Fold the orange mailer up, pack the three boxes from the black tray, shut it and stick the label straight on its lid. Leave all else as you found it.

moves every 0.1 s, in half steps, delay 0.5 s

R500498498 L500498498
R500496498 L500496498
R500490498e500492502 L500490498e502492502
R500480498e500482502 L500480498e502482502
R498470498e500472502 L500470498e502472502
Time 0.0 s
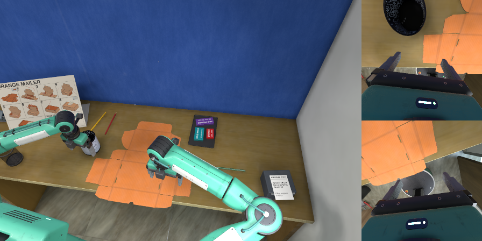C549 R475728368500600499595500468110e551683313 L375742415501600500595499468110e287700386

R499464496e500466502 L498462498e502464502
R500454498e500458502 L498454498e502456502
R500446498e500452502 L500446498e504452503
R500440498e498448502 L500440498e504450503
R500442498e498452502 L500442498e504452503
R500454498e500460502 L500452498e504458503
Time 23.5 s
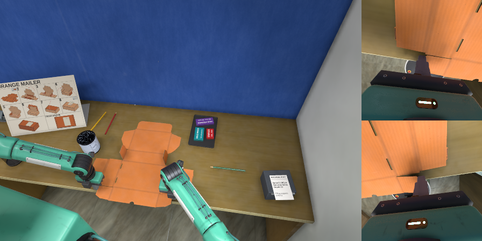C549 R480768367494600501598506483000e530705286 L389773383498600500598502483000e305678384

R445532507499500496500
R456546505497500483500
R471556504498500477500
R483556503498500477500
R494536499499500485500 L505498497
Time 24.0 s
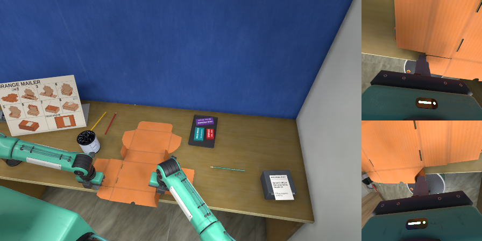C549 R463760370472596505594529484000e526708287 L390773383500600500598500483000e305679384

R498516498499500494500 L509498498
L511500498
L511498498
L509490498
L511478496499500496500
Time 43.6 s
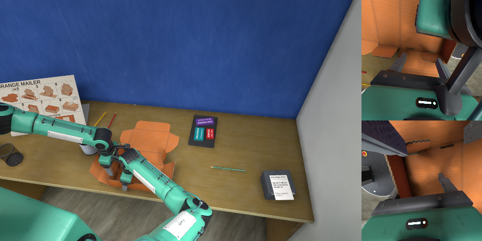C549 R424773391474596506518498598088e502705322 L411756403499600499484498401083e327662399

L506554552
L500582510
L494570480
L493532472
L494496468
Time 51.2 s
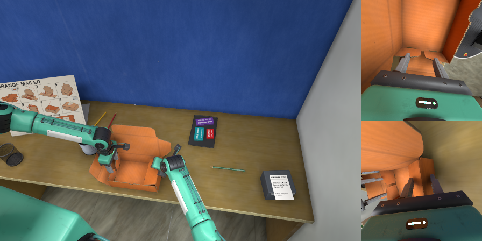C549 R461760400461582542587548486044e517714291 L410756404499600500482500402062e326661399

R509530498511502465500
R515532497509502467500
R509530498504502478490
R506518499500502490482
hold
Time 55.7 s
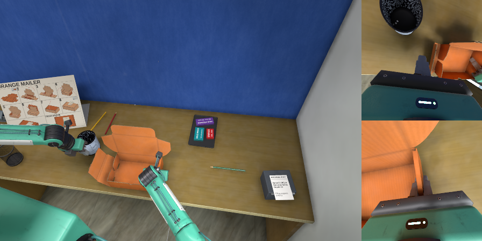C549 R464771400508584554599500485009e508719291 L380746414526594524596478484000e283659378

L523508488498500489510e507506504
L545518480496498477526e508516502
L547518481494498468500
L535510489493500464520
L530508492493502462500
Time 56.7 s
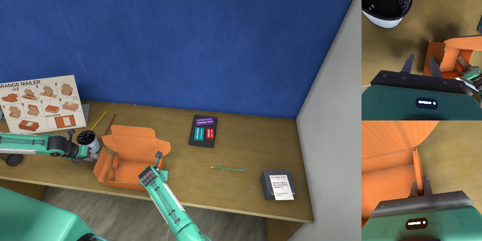C549 R464771400508584554599500485009e508719291 L389753411548585522588454486041e283664376

L580508486500500498500
L570506488504498511495
L545504491508498522500
L523502496510496531496e539526510
L508504500513494535500e538516516
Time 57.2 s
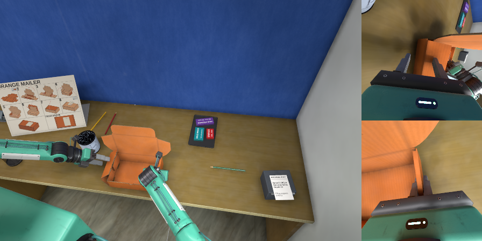C549 R464771400508584554599500485009e508719291 L401756410570569519571430489060e285670374

L508504500514494533490
L504510501516496532490
L504514499518496530492
L498520498520494531500
L498524498521496529490
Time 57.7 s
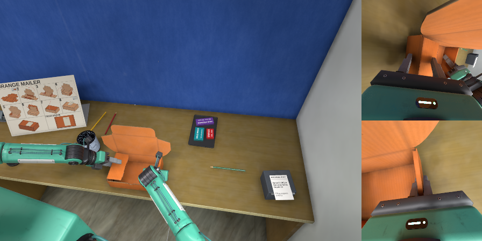C549 R464771400508583554599500485009e508719291 L413758408558578524581443487052e295682375

L496526499521496527494
L498528500521498527490e544524505
L494532501521498529500e546520505
L491530502519498528500
L494528501511498518490
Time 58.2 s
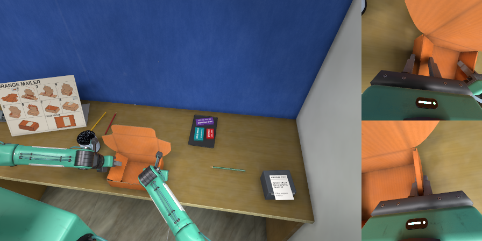C549 R464771400509583554599500485009e508719291 L411761408531586541595473485029e304687378

L496518501503500507490
L500512500498502500494
L502510500498500500494
L502510498498500502495
hold
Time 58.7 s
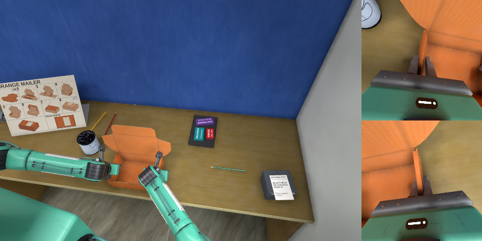C549 R464771400509583554599500484009e508719291 L410766408509582557599500485014e315693378

L504510499
hold
hold
hold
hold
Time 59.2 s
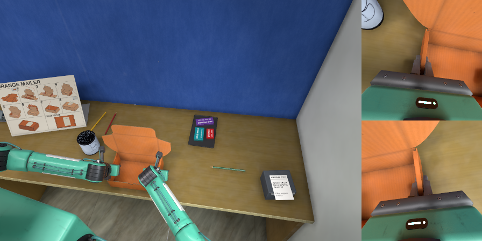C549 R464771400509583554599500485009e508719291 L409767408509582557599500485008e316694378

R498518500 L504520499498500500508
R496524497 L504530499
R497530495 L504542499
R495536495 L504540499498502500508
R495536495 L504538501
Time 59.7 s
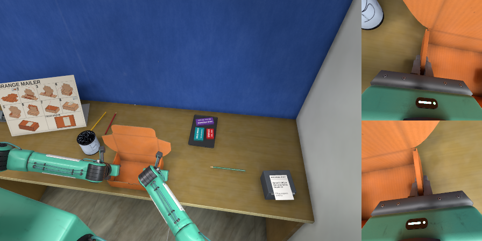C549 R464771400509583555599500485009e508719291 L409767408508582557599501485008e316694378

R495536495
L504528503
hold
hold
hold
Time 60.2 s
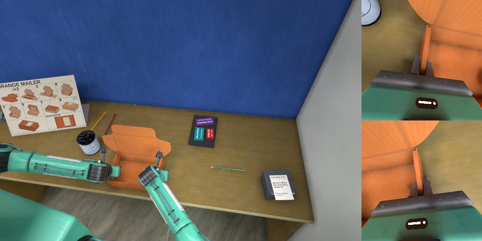C549 R464771399508584554599500485010e508718292 L409770408508583555599500485010e317695378

hold
L504530503
L504532503
hold
L504532503
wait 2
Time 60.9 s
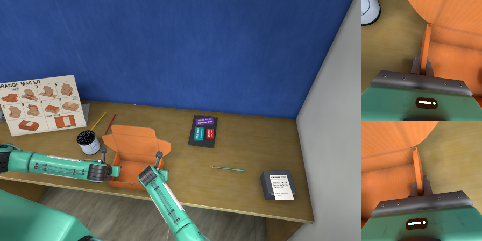C549 R464772399508584553599500485009e508719292 L409770408508584554599500485010e317695378

hold
hold
hold
hold
hold
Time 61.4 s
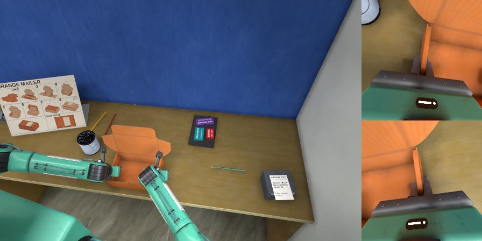C549 R464772399508584553599500485009e508719292 L409771408508584554599500485010e317695378

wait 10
R495516495509500498514 L503522505509502498510
R495498495509500498516 L503510505509502498514e504502501
R496494497 L503498505
R499488496 L501490504
R497458475500500500500 L501488504
R495426452490500500506e526484493 L498484498504498501504
R497408442484500501500e533478500 L496458479498498502500
R508410442480496500510e535476507 L494432460489500502500
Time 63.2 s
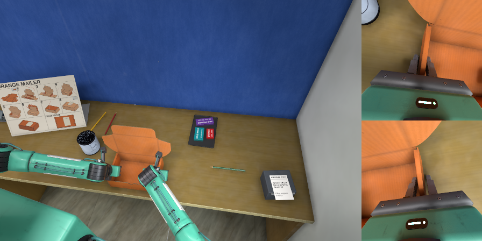C549 R463771399508584553599500485026e508719291 L410771407509584553599500484024e316694378

R539424457476484495500 L492420449485500503500
R573442470473472491510 L487418451485500503509
R598462481474464489500 L482416458487504504500e477466514
R607476487475458491506 L472414466487506504511e468456516
R609492493479456492500 L462414474489510502500e459452512
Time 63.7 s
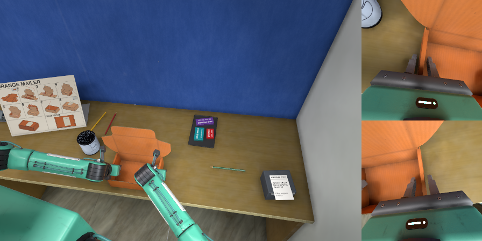C549 R462758392508587549599500485032e512717289 L410766407508583555599500485028e316693379

R611502498481456492506 L457414481491512502511e452450507
R606510501483456493500 L454416485493512503500e450446504
R607512503485456495506 L454414485493512503511e451442502
R608516501487456495500 L455416483493512503500e451442500
R608516501487456495506 L456420483493512503500
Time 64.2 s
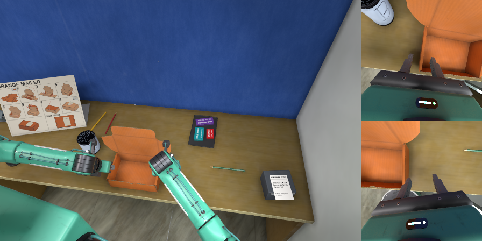C549 R480744385504595532599492511058e529704290 L406744396508589544598500482048e309685382

R606516501487456495500 L471450490496508501500
R607514503487456495506 L489480496
R607514503487456493500
R607514503487454493506
R608514501485454493500
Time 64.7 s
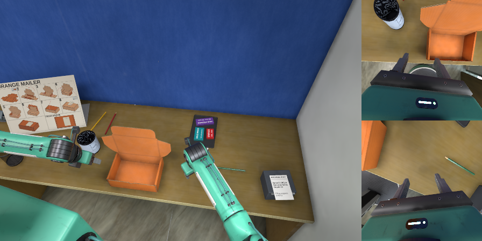C549 R508747385499598519586491550070e543691288 L395722391511592537596500471070e296670383

R600512502487458495500
R563506500493474496500
R525502499
hold
hold
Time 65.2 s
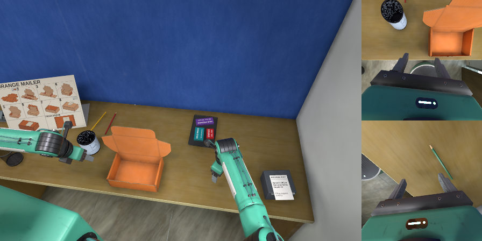C549 R537751386498600506559496581088e547683291 L391715390512593535595500468070e292666382

hold
hold
L498500500
hold
hold
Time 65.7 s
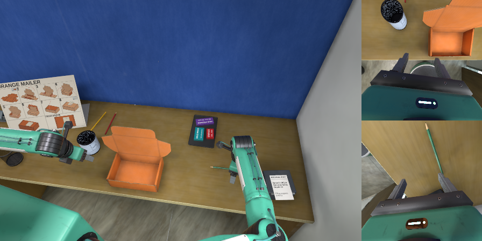C549 R551753386500600500541500591088e547680295 L391715390512593535595500468070e292666382

hold
B503498504
B512494516
B526488533
B538482548
L503504507 B547478558
B552477564
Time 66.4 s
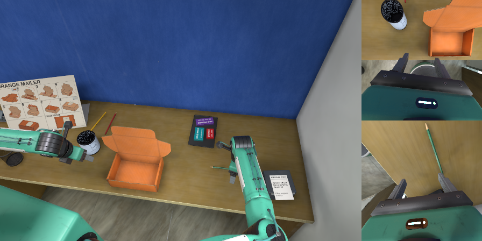C549 R550753386500600500542500591088e547680295 L391715390512593535595500468070e292666382

B551477563
B545479557
B535483546
B523489531
B510496513
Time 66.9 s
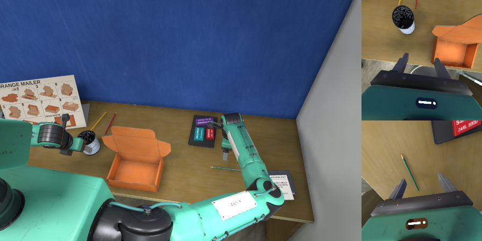C549 R544754422500600500527500596088e553680325 L386716402506593536598500483070e289666379

hold
hold
hold
hold
hold
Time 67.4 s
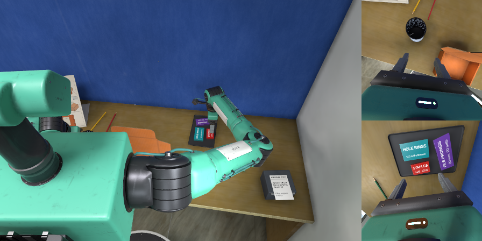C549 R530754459500600500511500599088e556680369 L378716413500593537600500499070e286666374

hold
hold
hold
hold
R498504498500500500496
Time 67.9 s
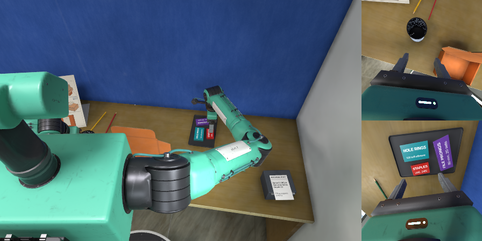C549 R530754458500600500511500599088e556680370 L377715413500593537600500499070e286666374

R497530495500498500500
R493560493500494500500
R493572493500494500500
R495566495502496500500
R497552495
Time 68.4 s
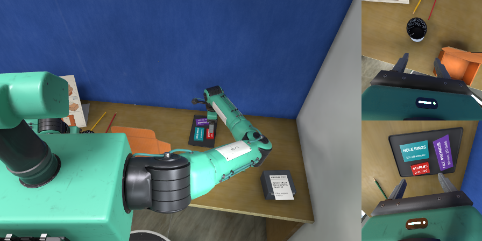C549 R530753458500600500512500599087e556680370 L377715413500593537600500499070e286666374

R498538498500498500497
R500518498
R498506498
hold
R500498498502500500495
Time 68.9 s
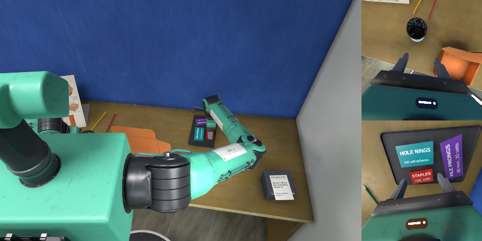C549 R529769457500600500508500600084e552685370 L377715413500593537600500499070e286666374

hold
R500498498500500500495
hold
R498498498500500500495
hold
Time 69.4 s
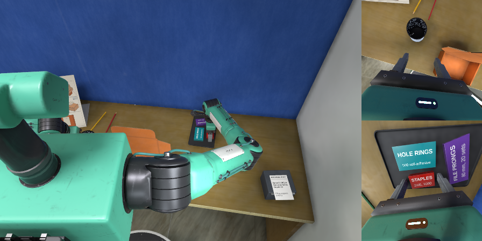C549 R529773457500600500507500600076e549687371 L377715413500593537600500499070e286666374

R498496498500500498495
hold
R500498500500500500495
hold
R496492497
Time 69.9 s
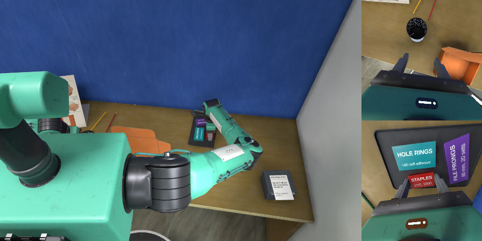C549 R529773457500600500507500600066e550688371 L377715413500593537600500499070e286666374

R484460497500502500500
R470434498500504500500
R437448500500508500500
R413484499500510500500
R431502500500508500500
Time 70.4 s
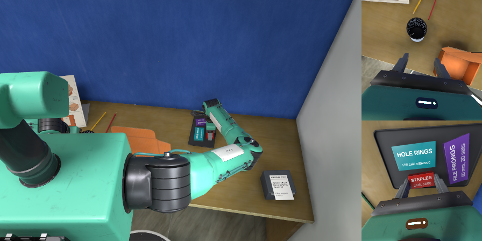C549 R529773457500600500507500600063e549688371 L377715413500593537600500499070e286666374

hold
hold
hold
hold
hold
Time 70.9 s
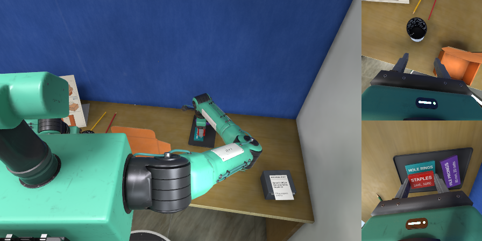C549 R515764457500600500513500599063e549687372 L377715413500593537600500499070e286666374

R498508500
R498516500
R498522498500498500500
R500520498500498500510
R500512498
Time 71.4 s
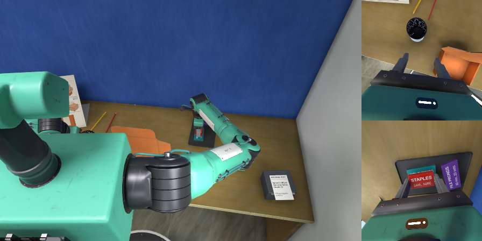C549 R514764457500600500514500599063e548688373 L377715413500593537600500499070e286666374

R500504498
hold
hold
hold
R503458505500498500500
